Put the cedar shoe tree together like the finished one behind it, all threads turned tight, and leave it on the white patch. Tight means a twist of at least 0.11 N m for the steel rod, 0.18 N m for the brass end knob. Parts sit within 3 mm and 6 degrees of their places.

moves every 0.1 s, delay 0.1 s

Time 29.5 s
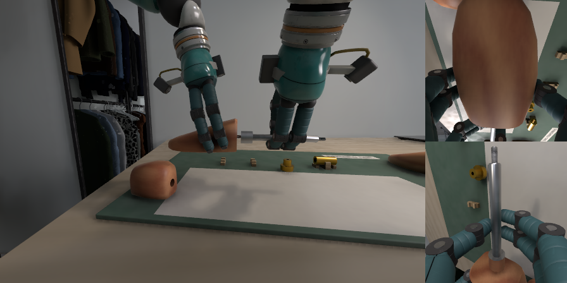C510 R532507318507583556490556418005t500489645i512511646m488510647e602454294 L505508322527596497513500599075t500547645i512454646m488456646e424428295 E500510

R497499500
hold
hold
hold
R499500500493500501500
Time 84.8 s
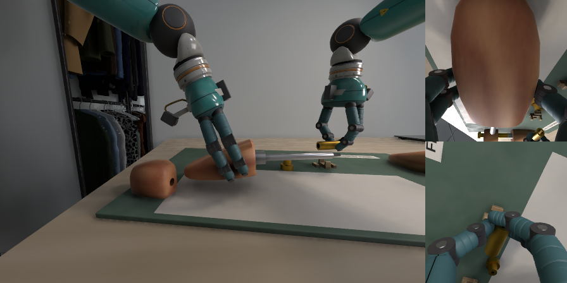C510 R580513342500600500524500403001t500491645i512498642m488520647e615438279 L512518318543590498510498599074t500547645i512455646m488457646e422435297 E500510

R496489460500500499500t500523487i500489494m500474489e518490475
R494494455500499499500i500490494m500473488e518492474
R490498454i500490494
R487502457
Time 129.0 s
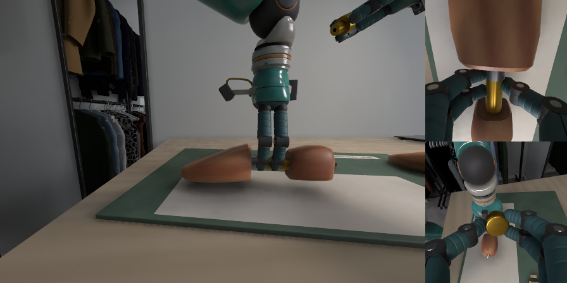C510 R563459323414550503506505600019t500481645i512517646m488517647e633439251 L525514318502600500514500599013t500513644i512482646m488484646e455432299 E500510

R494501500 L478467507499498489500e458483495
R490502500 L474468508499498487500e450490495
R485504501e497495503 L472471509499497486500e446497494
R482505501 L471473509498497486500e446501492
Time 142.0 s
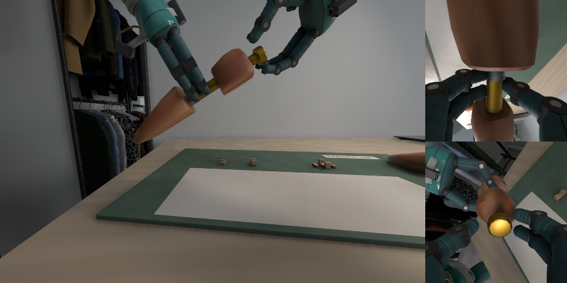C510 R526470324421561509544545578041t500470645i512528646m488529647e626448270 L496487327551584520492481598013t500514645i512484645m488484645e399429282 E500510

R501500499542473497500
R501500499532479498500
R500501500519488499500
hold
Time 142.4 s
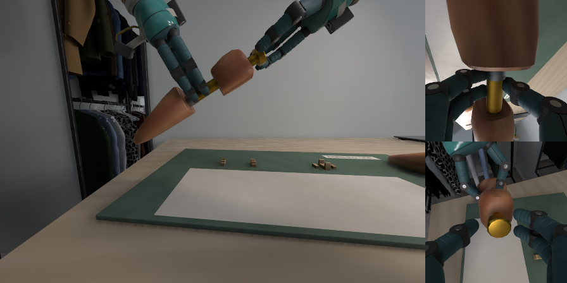C510 R526471324420559513516500599041t500470645i512528646m488529647e627450268 L496487327550584521492480598013t500514645i512484645m488484645e399428282 E500510

R500499500501499500500
hold
hold
R500501499t500502500i500498500m500497500
R500502499t500505500i500496500m500494500
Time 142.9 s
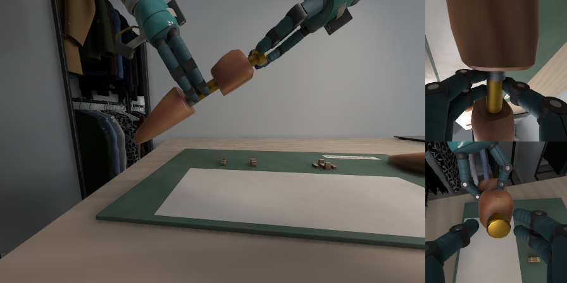C510 R526470324420559513515499599041t500470645i512528646m488529647e627450268 L496487327550584521492480598013t500514645i512484645m488484645e399428282 E500510

hold
Rt500505500i500496500m500494500
R500500499499501500500t500505500i500496500m500494500
Rt500505500i500496500m500494500
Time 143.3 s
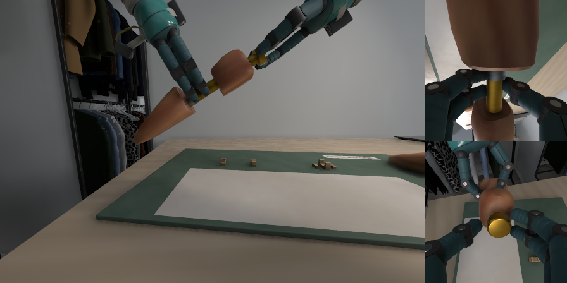C510 R526471324420559513515499599031t500476645i512524646m488523647e627450268 L496487327550584521492480598013t500514645i512484645m488484645e399428282 E500510

Rt500505500i500496500m500494499
Rt500505500i500496500m500497499
R500500500498501500500t500499500i500496500m500499499
R500500500495503500500t500499500i500496501
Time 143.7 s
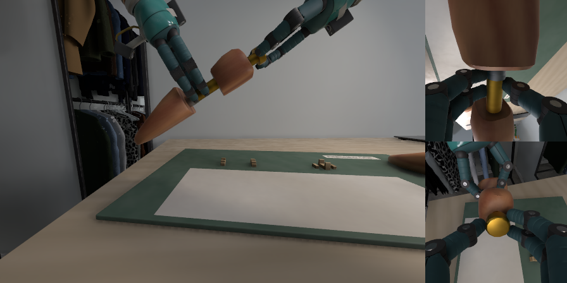C510 R526471324420559513516500599023t500480646i512520646m488520647e627450268 L496487327550584521492480598013t500514645i512484645m488484645e399428282 E500510

R500499500490506500500t500505498i500498499m500495498
R500499500483510501500t500515495i500493497m500489497
R499500500471518502500t500523491i500488495m500484495
R499500501460525502500t500522490i500486494m500483494e495492504 Li500524490
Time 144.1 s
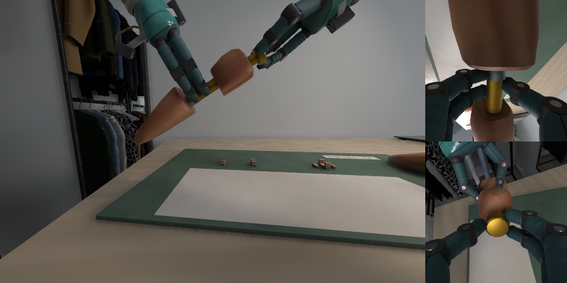C510 R526471324421560511528521594020t500481645i512518646m488519646e626449269 L496487327550584521492480598013t500514645i512484645m488484645e399428282 E500510

R500499501456528502500i500485495m500482494
R500499501455529502500t500520491i500485494
R500500501454529502500
R500501501454529502500m500481493e496494503
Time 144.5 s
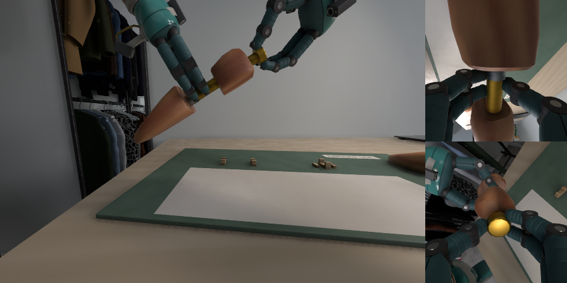C510 R526470325421561504557570543019t500483645i512518646m488519647e624446271 L496486327550584521492480598013t500514645i512484645m488484645e399428282 E500510

R500501501454529502500
R500500501455529502500
R500501500455529502500
R501501500454529502500e500494497
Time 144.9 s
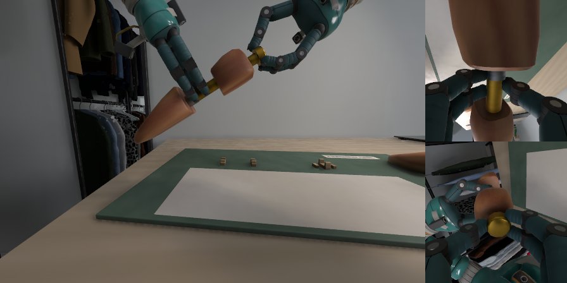C510 R526470325418558498555576464019t500483645i512518646m488519647e623445272 L496487327550584521492480598013t500514645i512484645m488484645e399428282 E500510

R501501500454529502500
R501501500455529502500
R500501500455529502500
R500501499454529502500
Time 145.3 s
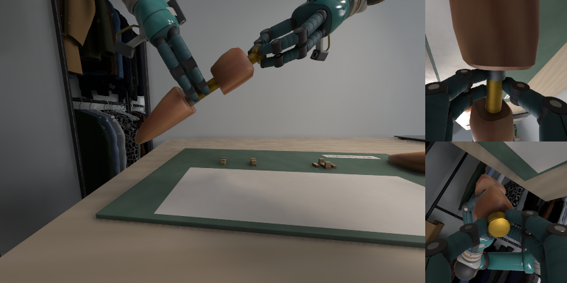C510 R526471325414552498522532408019t500483645i512518646m488519647e624442270 L496486327550584521492480598013t500514645i512484645m488484645e399428282 E500510

R500501499454528502500e503494493
R501501499454528502500
R500501499454529502500
R500501498455529502500
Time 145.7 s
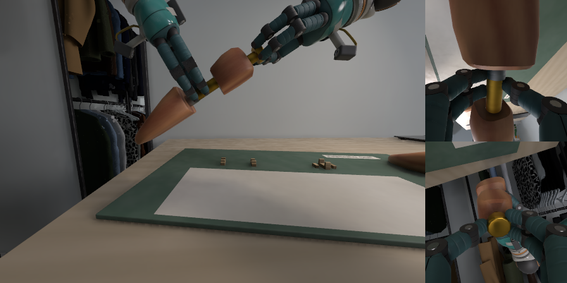C510 R526471325412547502479465409019t500483645i512518646m488519647e625440266 L496487327550584521492480598013t500514645i512484645m488484645e399428282 E500510

R500501498455529502500e502490491
R500500498454529503500
R500500498454529503500
R500501499456527502500
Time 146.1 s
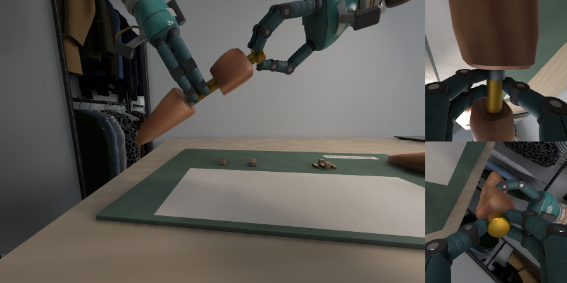C510 R526471324412546510453418466019t500483645i512518646m488519647e626437263 L496487327550584521492480598013t500514645i512484645m488484645e399428282 E500510

R500500499462524502500
R499499499470519502500
R500499499483510501500
R500500500494503500500
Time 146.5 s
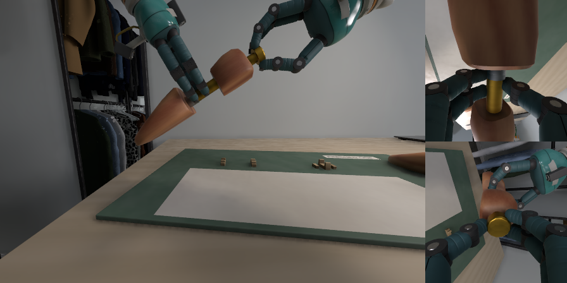C510 R526471324414549514456414525019t500483645i512518646m488519647e626434261 L496487327550584521492480598013t500514645i512484645m488484645e399428282 E500510

Lm500530483
hold
Rt500514494i500488496m500486495
R500500499501499500500t500505499i500496499m500495499
R500500500502498500500t500499500i500501500m500501500
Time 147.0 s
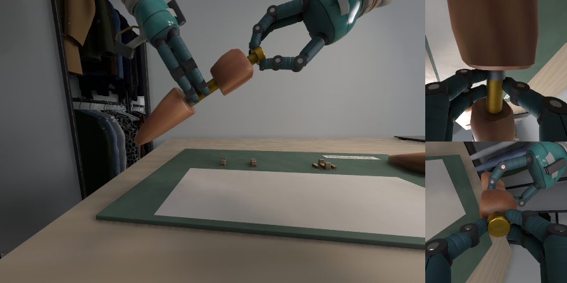C510 R526471324414549514456415527019t500482645i512518646m488519647e626434261 L496487327550584521492480598013t500514645i512484645m488484645e399428282 E500510

R500500500507496499500t500498500i500502500m500502500
R500500500514492499500t500497500i500503500m500503500e499500501
R500500500527483499500t500496500i500504500m500504500
R500500501539475498500t500493500i500506500m500506500
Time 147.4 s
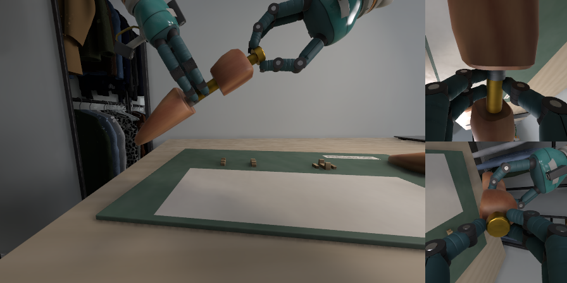C510 R526471324413548513453412509025t500479645i512521646m488522647e626435262 L496487327550584521492480598013t500514645i512484645m488484645e399428282 E500510

R500501501545471497500t500495500i500504500m500504500 L500499499501500500500
R500500501546470497500
R500499501546470498500i500501500 L500499499502499499500
R500499501547470498500t500499500e497506508 L500499500503498499500
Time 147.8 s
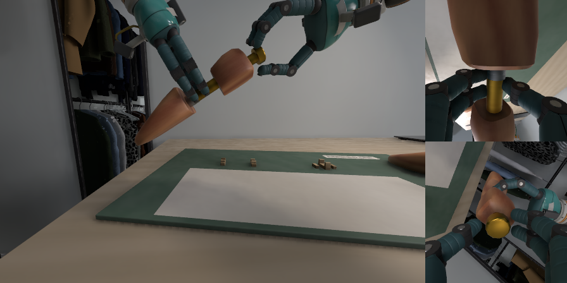C510 R526471325412546506461434435035t500474645i512525646m488526647e626440265 L496487327550584522492479597013t500514645i512484645m488484645e399428281 E500510

R499499501547471498500 L500499499503498500500
R499499500546471498500 L500499499503498500500
R500499500546471497500 L500499499503498499500
R499499500547471497500 L500499499503498499500
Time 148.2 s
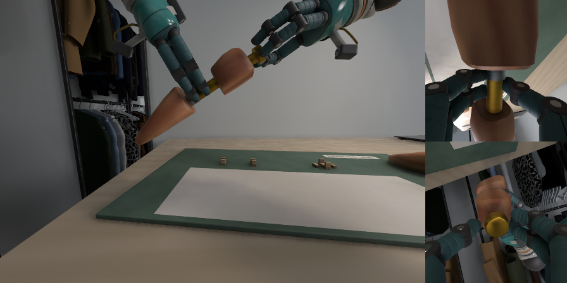C510 R526471325413549499499496400036t500473645i512526646m488526647e624442269 L496487327550582528489474596013t500514645i512484645m488484645e398427281 E500510

R499499500547471498500e496501506 L500499499503498500500
R499499500547470498500 L500499499503498500500
R499499500546471498500 L500499498503498500500
R500499499546471497500 L500499499503498500500
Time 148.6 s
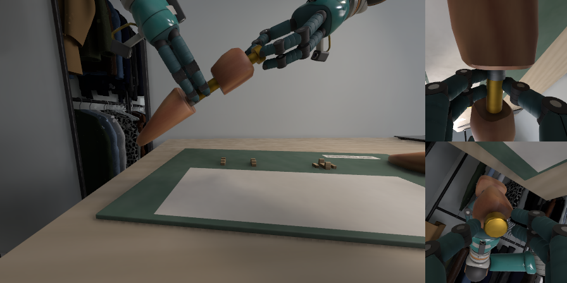C510 R526471325416555497540558429036t500473645i512526646m488526647e623444271 L496487327549581533486470594013t500514645i512484645m488484645e398426280 E500510

R500499499546471497500 L500499499503498499500
R500499499546471498500e501502500 L500499499503498499500e501495497
R499500498546471498500 L500499499504498500500
R500499498547470498500 L500499499504498500500
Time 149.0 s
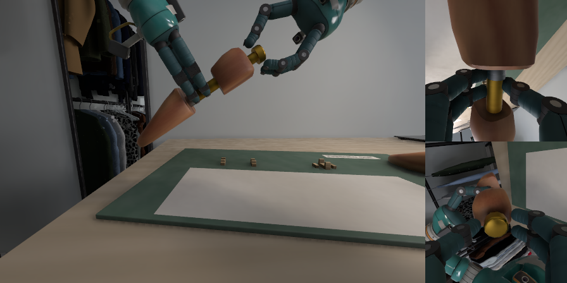C510 R526471325420560500560580503036t500473645i512526646m488526647e624445271 L496487327548579538483466592013t500514645i512484645m488484645e399424279 E500510

R501500499546471497500 L500500499503498500500
R500500499546471498500e504504496 L500499499502498499500
R500500499546471498500 L500499499502499499500
R500500498545472498500 L499499500502499500500
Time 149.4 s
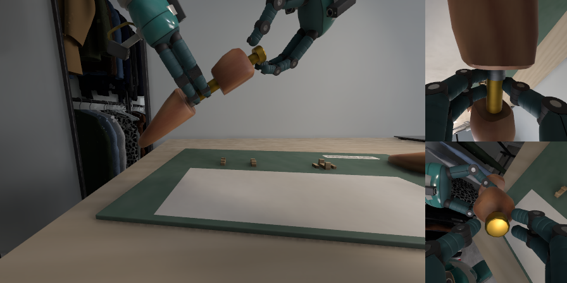C510 R526471324421561508545548575036t500473645i512526646m488526647e626448270 L496487326547577543480462590013t500514645i512484645m488484645e399424279 E500510

R500500499539476498500
R501500500530481498500 L500499499
R501500499516489499500
R500500499505496500500
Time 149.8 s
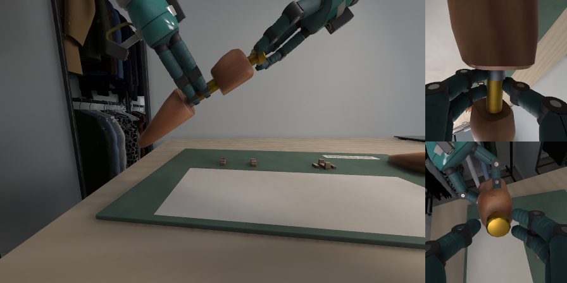C510 R526471324420559513516501599036t500473645i512526646m488526647e627451269 L496487326547576544479460590013t500514645i512484645m488484645e399424279 E500510

hold
hold
hold
Rt500505500i500495500m500494500
R499500499
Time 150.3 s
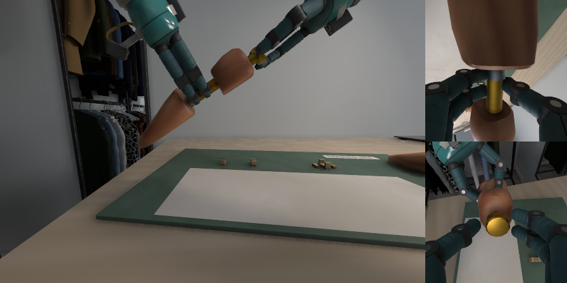C510 R526471324420559512515499599036t500473645i512526646m488526647e627451269 L496487326547576544480460590013t500514645i512484645m488484645e399424279 E500510

Rt500505500
R500499499500501500500t500505500i500495500m500494500
Rt500505500i500495500m500494500
R500500500499501500500t500505500i500495500m500494500
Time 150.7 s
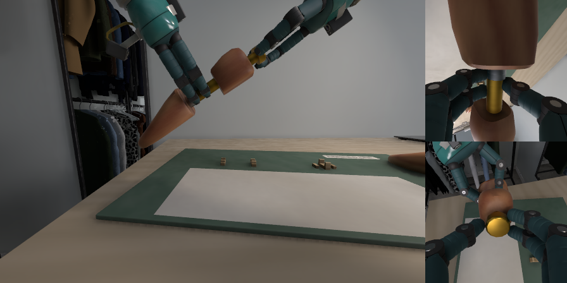C510 R526471324420559513516499599024t500479646i512520647m488520647e627451268 L496487326547576544480460590013t500514645i512484645m488484645e399424279 E500510

R500500500497501500500t500501499i500499499m500498499
R499500500495503500500t500509497i500494498m500493497
R499500500490506501500t500517493i500488496m500487495e499496500
R500500500484511501500t500522490i500484494m500483493
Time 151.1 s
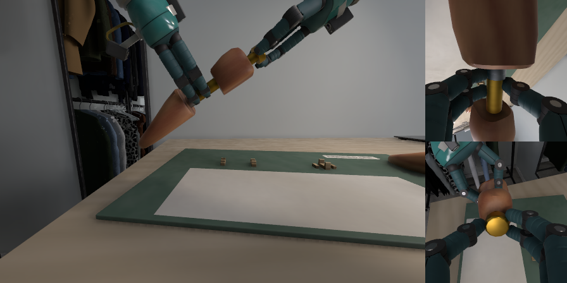C510 R525471324420559512519505598021t500480645i512519646m488518647e627450269 L496487326547576544480461590013t500514645i512484645m488484645e399424279 E500510

R500499500472519502500
R500499500461526503500t500521491i500484494m500482493 L500498500
R500500501456529503500
R500500501455529503500e495490503
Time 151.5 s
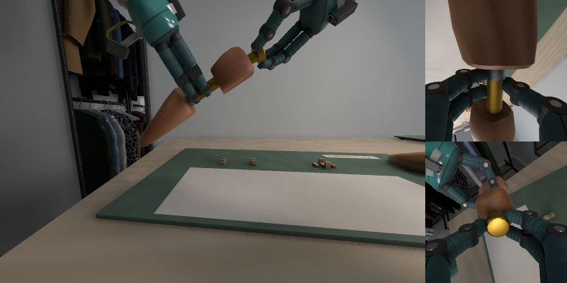C510 R526470324421561509546548575019t500482645i512518646m488518647e626447270 L496486326547576544480460590013t500514645i512484645m488484645e399424279 E500510

R499500500455529503500
R500500500455530503500
R500501501455530503500
R500500501455529503500
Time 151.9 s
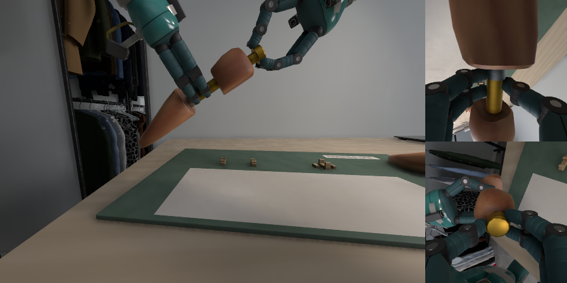C510 R526470324420560504560580504019t500482645i512518646m488518647e624445270 L496487326547576544480461590013t500514645i512484645m488484645e399424279 E500510

R500500501454529503500
R500501500455530503500e499493498
R500501500455530503500
R501501500455529503500
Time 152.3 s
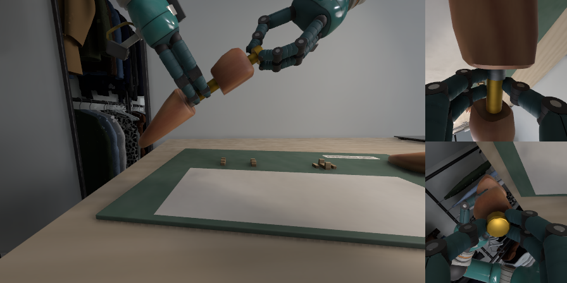C510 R526471325417556501540560430019t500482645i512518646m488518647e624443270 L496487326547576544480460590013t500514645i512484645m488484645e399424279 E500510

R501501500455529503500
R500501499455530502500
R500501499455530502500
R500501499454529503500e501492494
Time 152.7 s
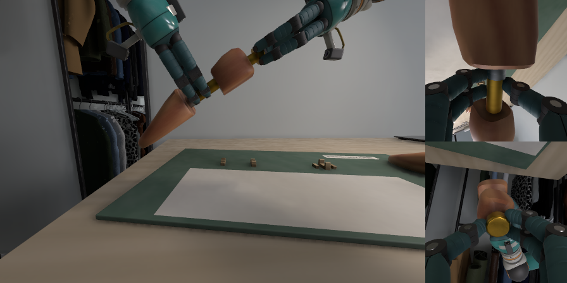C510 R526471325415552502497500400019t500482645i512518646m488518647e625441268 L496487326547576544480461590013t500514645i512484645m488484645e399424279 E500510

R500501499455529504500
R500501499455530503500
R500501499455530503500
R500500499455529503500
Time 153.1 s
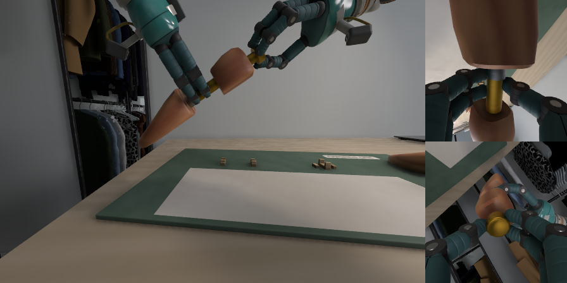C510 R526471324413550507459439432019t500482645i512518646m488518647e626438265 L496487326547576544480460590013t500514645i512484645m488484645e399424279 E500510

R500500499455529503500
R500500499456529503500e498488494
R500500498462525502500
R499500499471519502500
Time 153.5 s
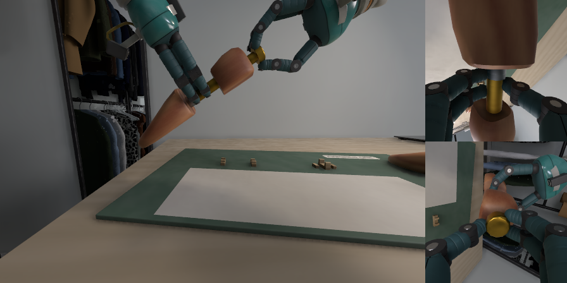C510 R526471324414550512450414503019t500482645i512518646m488518647e625433262 L496487326547576544480461590013t500514645i512484645m488484645e399424279 E500510

R500501500483511501500
R500501500
hold
hold
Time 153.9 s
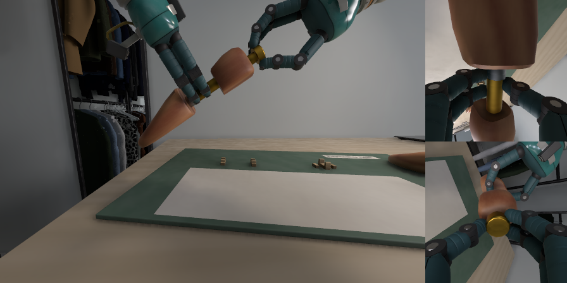C510 R526471324415551513453416528019t500482645i512518646m488518647e625432262 L496487326547576544480461590013t500514645i512484645m488484645e399424279 E500510

Rt500510496i500492497m500491497
R500500500502498500500t500499500i500499500m500499500
R500500500507495499500t500499500i500501500m500501500
R500500500514491499500t500498500i500503500m500503500
R500500500527483498500t500497500i500504500m500504500
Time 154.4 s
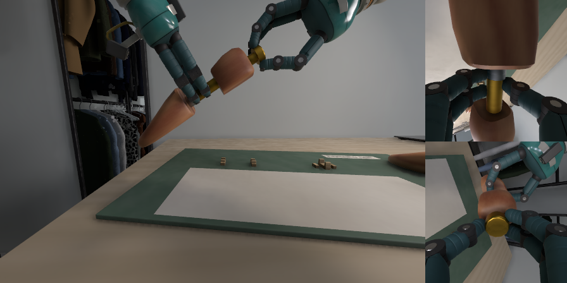C510 R526471324415551512451415519023t500479645i512519646m488519647e625433262 L496487326547576544480460590013t500514645i512484645m488484645e399424279 E500510

R500500500539475497500t500494500i500506500m500508500
R500500501544470497500t500494500e500508506
R500499501545469497500t500496500m500504500
R499499501546470497500
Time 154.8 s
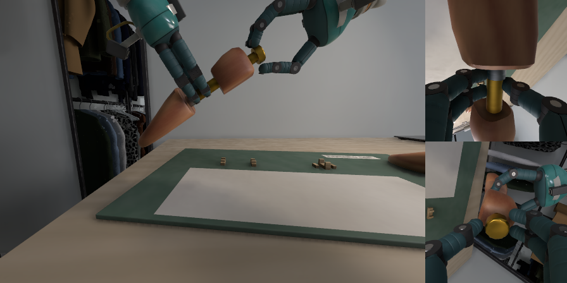C510 R526471324414550508453426453035t500474645i512525647m488526647e625437265 L496487326547576544480460590013t500514645i512484645m488484645e399424279 E500510

R500500501546470497500
R500499500546470497500
R500499500546470497500e497503506
R499499500546470497500
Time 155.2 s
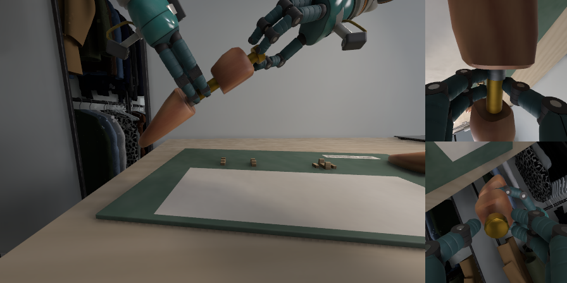C510 R526471324414551503485480403036t500473645i512526647m488526647e625440267 L496487326547576544480460590013t500514645i512484645m488484645e399424279 E500510

R499499500546470497500
R499499500546470497500
R499499500545470496500
R500499499545470496500
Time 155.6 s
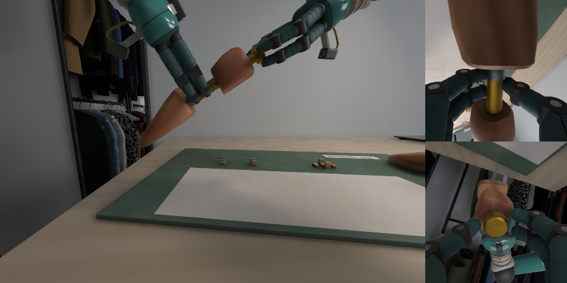C510 R525470325417555501529546416036t500473645i512526647m488526647e624443270 L496487326547576544480460590013t500514645i512484645m488484645e399424279 E500510

R500499499546469497500e499501502
R499499499546469497500
R499499499546470497500
R500501499546470497500
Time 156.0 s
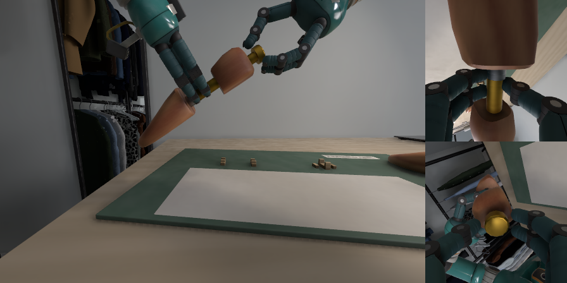C510 R525470324420560502559579483036t500473645i512526647m488526647e624444271 L496487326547576544480460590013t500514645i512484645m488484645e399424279 E500510

R500500499546470497500
R500500498545470497500e503503497
R500500498546470497500
R500499499546470497500
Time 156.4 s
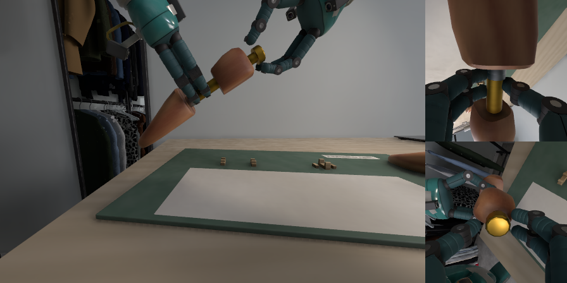C510 R525471324421561508553560560036t500473645i512526647m488526647e625447270 L496487326547576544480461590013t500514645i512484645m488484645e399424279 E500510

R501500499544471497500
R501500500538475498500
R501501499529480498500
R500501499516489499500
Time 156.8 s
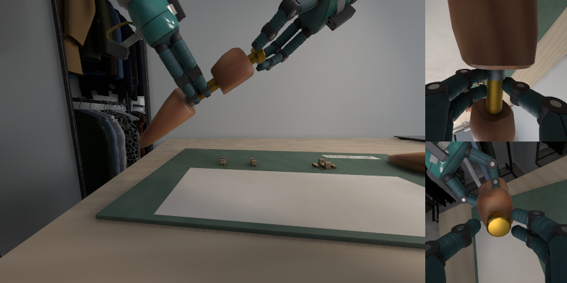C510 R525471324420559512521508597036t500473645i512526647m488526647e627450269 L496487326547576544480460590013t500514645i512484645m488484645e399424279 E500510

R500500500
R500499500501500500500
hold
hold
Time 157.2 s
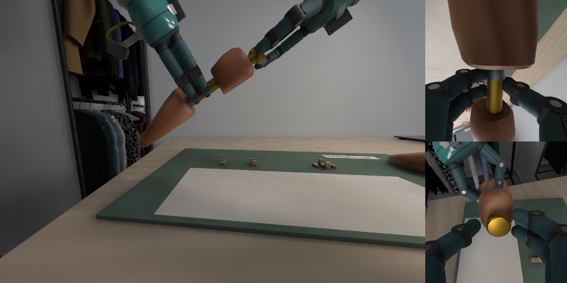C510 R525471324420559513515499599036t500473645i512526647m488526647e627451268 L496487326547576544480460590013t500514645i512484645m488484645e399424279 E500510

Rt500504500i500496500m500495500
R500500500499500500500t500505500i500495500m500494500
hold
Rt500505500i500495500m500494500
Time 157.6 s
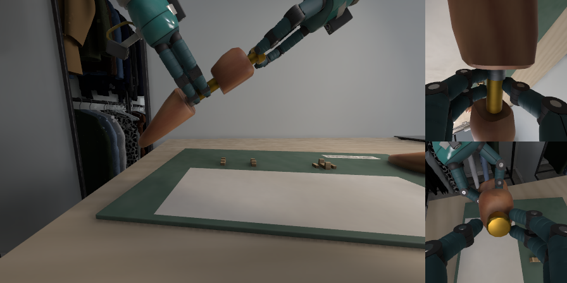C510 R525471324420559513515499599028t500477645i512522647m488521647e627451269 L496487326547576544480460590013t500514645i512484645m488484645e399424279 E500510

Rt500505500i500495500m500494500
R500499500499501500500i500495500m500494500
R500499500498502500500t500501500i500499500m500498499
R500500500496503500500t500508497i500494498m500493497e499494499
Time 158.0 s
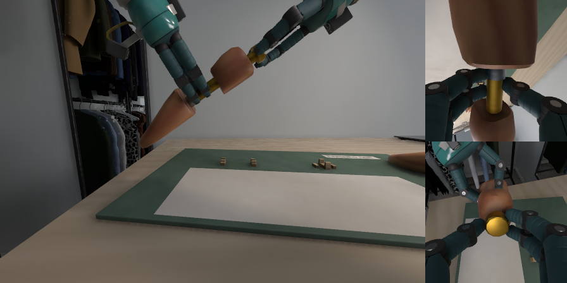C510 R525470324420559513517501599023t500479646i512519647m488518648e627451269 L496487326547576544480460590013t500514645i512484645m488484645e399424279 E500510

R499500499490506501500t500517493i500489496m500488495
R499500500483511501500t500522490i500484493m500483493
R500500500471519502500i500485494
R500500500461526502500i500484494m500483494
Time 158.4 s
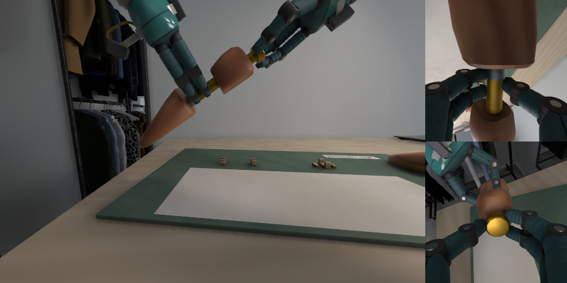C510 R525470324421560511533527590019t500481645i512518646m488517646e626448269 L496487326547576544480460590013t500514645i512484645m488484645e399424279 E500510

R500499501456529503500
R500499501455529503500
R500500500455529503500e496492502
R500500501455530502500
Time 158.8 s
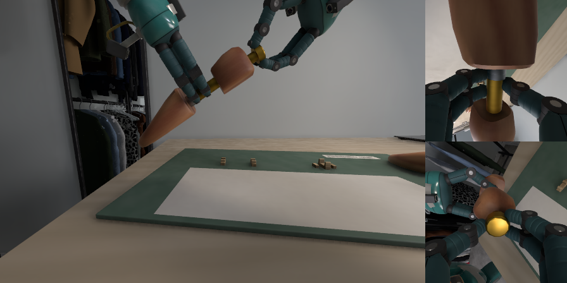C510 R525470324421561506557570543019t500481645i512518646m488517647e625447270 L496487326547576544480460590013t500514645i512484645m488484645e399424279 E500510

R500500501455530502500
R500500501455530503500
R501501501455530503500
R501501500455530503500e499493498
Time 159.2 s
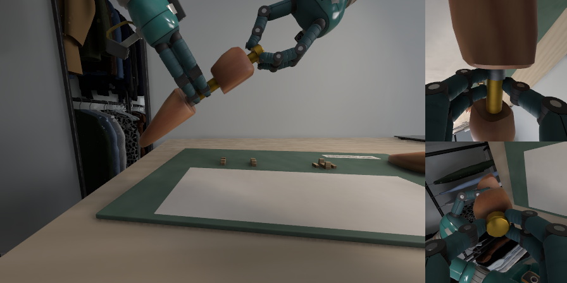C510 R525470324419559501552572455019t500481645i512518646m488517647e624444271 L496487326547576544480460590013t500514645i512484645m488484645e399424279 E500510

R500501500455530502500 Li500523490m500530482
R500501500454530502500
R501501500454530503500
R501501500455529503500
